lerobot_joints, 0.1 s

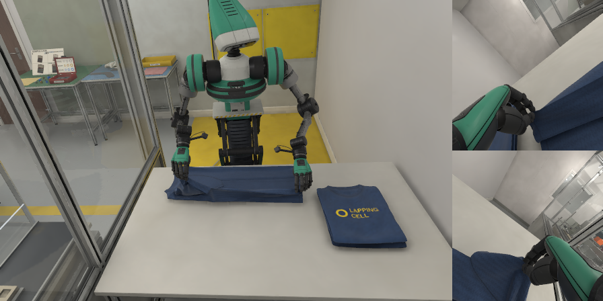R joints -6 23 -3 122 6 -62 22, 475 -263 163, 27 -2 -96, 96 -9 27, 0, tips 15 45 122, 18 58 126, 4 54 124, -12 50 122, -27 51 110. L joints 2 37 -20 103 7 -37 33, 515 244 77, 34 -2 -94, -94 8 -34, 0, tips 19 -45 122, 26 -58 126, 4 -54 124, -12 -51 122, -28 -53 109. Torso joints 371. Base. Camera 1578 -23 977, -85 -4 -53, 1 100 -8
{"right_j1.pos": -5.5, "right_j2.pos": 23.4, "right_j3.pos": -2.5, "right_j4.pos": 122.2, "right_j5.pos": 6.5, "right_j6.pos": -61.9, "right_j7.pos": 22.2, "right_grip.pos": 0, "right_thumb_x.pos": 15.1, "right_thumb_y.pos": 44.9, "right_thumb_z.pos": 121.9, "right_index_x.pos": 17.7, "right_index_y.pos": 58.4, "right_index_z.pos": 125.9, "right_middle_x.pos": 4.4, "right_middle_y.pos": 53.5, "right_middle_z.pos": 124.4, "right_ring_x.pos": -12.4, "right_ring_y.pos": 49.5, "right_ring_z.pos": 121.8, "right_little_x.pos": -27.3, "right_little_y.pos": 51.2, "right_little_z.pos": 109.6, "left_j1.pos": 1.5, "left_j2.pos": 36.8, "left_j3.pos": -20.1, "left_j4.pos": 102.9, "left_j5.pos": 7.1, "left_j6.pos": -36.7, "left_j7.pos": 32.7, "left_grip.pos": 0, "left_thumb_x.pos": 19.4, "left_thumb_y.pos": -44.5, "left_thumb_z.pos": 121.9, "left_index_x.pos": 25.6, "left_index_y.pos": -57.7, "left_index_z.pos": 125.9, "left_middle_x.pos": 4.5, "left_middle_y.pos": -54.2, "left_middle_z.pos": 124.0, "left_ring_x.pos": -12.1, "left_ring_y.pos": -50.6, "left_ring_z.pos": 122.1, "left_little_x.pos": -27.8, "left_little_y.pos": -52.5, "left_little_z.pos": 108.9, "t1.pos": 371.3, "forward.pos": 0.0, "left.pos": 0.0, "turn_left.pos": 0.0}

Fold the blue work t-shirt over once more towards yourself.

{"right_j1.pos": -0.6, "right_j2.pos": 23.1, "right_j3.pos": -4.0, "right_j4.pos": 117.1, "right_j5.pos": 7.1, "right_j6.pos": -62.0, "right_j7.pos": 21.4, "right_grip.pos": 0, "right_thumb_x.pos": 19.9, "right_thumb_y.pos": 73.3, "right_thumb_z.pos": 105.6, "right_index_x.pos": 19.8, "right_index_y.pos": 36.0, "right_index_z.pos": 116.3, "right_middle_x.pos": 4.6, "right_middle_y.pos": 45.5, "right_middle_z.pos": 120.7, "right_ring_x.pos": -12.4, "right_ring_y.pos": 49.5, "right_ring_z.pos": 121.8, "right_little_x.pos": -27.2, "right_little_y.pos": 51.2, "right_little_z.pos": 109.6, "left_j1.pos": 4.4, "left_j2.pos": 36.7, "left_j3.pos": -21.5, "left_j4.pos": 100.9, "left_j5.pos": 9.4, "left_j6.pos": -38.1, "left_j7.pos": 31.6, "left_grip.pos": 0, "left_thumb_x.pos": 19.9, "left_thumb_y.pos": -72.7, "left_thumb_z.pos": 105.9, "left_index_x.pos": 20.0, "left_index_y.pos": -36.8, "left_index_z.pos": 116.3, "left_middle_x.pos": 4.5, "left_middle_y.pos": -46.5, "left_middle_z.pos": 120.3, "left_ring_x.pos": -12.1, "left_ring_y.pos": -50.5, "left_ring_z.pos": 122.1, "left_little_x.pos": -27.7, "left_little_y.pos": -52.5, "left_little_z.pos": 108.9, "t1.pos": 371.3, "forward.pos": 0.2, "left.pos": 0.0, "turn_left.pos": 0.0}
